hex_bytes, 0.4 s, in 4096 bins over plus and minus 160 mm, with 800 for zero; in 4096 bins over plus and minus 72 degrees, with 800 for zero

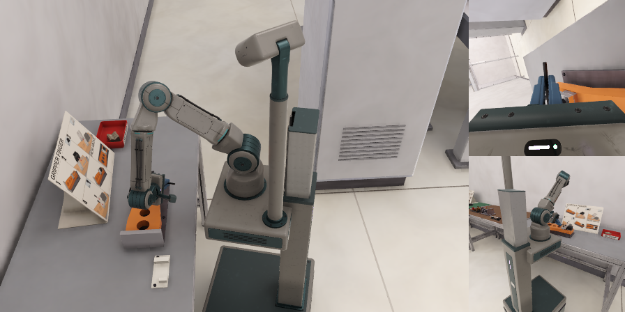R -310 1236 1263, 23 50 84, -13 87 -48, 5. Base. Camera 1356, -2 66 75, 100 4 0

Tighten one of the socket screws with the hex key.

7EA85177B7F99308C0FFF800800800
